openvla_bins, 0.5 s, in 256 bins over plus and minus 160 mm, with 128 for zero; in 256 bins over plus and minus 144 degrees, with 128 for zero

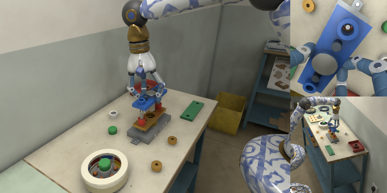R 1 -2 655, 11 89 44, -85 -14 51, 31, tips 0 -46 146, 5 10 140, -6 10 141. Base. Camera 431, 0 -88 -47

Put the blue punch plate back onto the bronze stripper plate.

128 141 135 128 128 128 29 128 128 128 129 128 129 127 128 129 128 128 128
